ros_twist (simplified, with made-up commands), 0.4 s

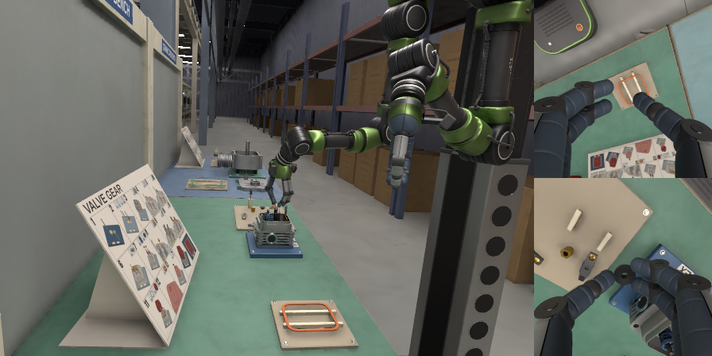R 483 -202 113, 0 0 -100, -68 73 0, 16, tips 0 -17 145, 12 16 147, -12 15 147. L 358 380 320, 0 0 -100, 50 87 0, 20, tips 0 19 145, 12 -18 146, -12 -18 147. Base. Camera 698 1004 437, -14 -97 -19, -99 13 6

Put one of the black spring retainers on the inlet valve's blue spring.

right_twist: {linear: {x: 0.079, y: 0.250, z: 0.090}, angular: {x: -0.01, y: 0.01, z: -1.42}}
right_gripper: {position: 0.001}
right_thumb: {thumb_x: 0.000, thumb_y: 0.000, thumb_z: 0.000}
right_index: {index_x: 0.000, index_y: 0.000, index_z: 0.000}
right_middle: {middle_x: 0.000, middle_y: 0.000, middle_z: 0.000}
left_twist: {linear: {x: 0.001, y: 0.001, z: -0.001}, angular: {x: 0.00, y: 0.00, z: 0.00}}
left_gripper: {position: 0.020}
left_thumb: {thumb_x: 0.000, thumb_y: 0.000, thumb_z: 0.000}
left_index: {index_x: 0.000, index_y: 0.000, index_z: 0.000}
left_middle: {middle_x: 0.000, middle_y: 0.000, middle_z: 0.000}
cmd_vel: {linear: {x: 0.000, y: 0.000}, angular: {z: 0.000}}
